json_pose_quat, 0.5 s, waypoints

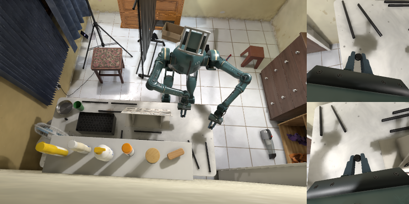R 518 -31 124, 63 1 -78, 3 -100 1, 18. L 612 211 108, 59 -26 -77, -40 -92 0, 18. Base. Camera 1012 -305 1582, -39 0 -92, -3 100 2
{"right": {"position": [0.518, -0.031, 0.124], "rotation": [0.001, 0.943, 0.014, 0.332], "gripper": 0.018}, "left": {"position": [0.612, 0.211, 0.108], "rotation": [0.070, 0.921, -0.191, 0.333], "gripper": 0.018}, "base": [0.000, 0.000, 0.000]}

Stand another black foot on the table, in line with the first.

{"right": {"position": [0.570, -0.048, 0.044], "rotation": [0.004, 0.940, -0.008, 0.340], "gripper": 0.000}, "left": {"position": [0.581, 0.240, 0.040], "rotation": [0.053, 0.930, -0.134, 0.337], "gripper": 0.000}}
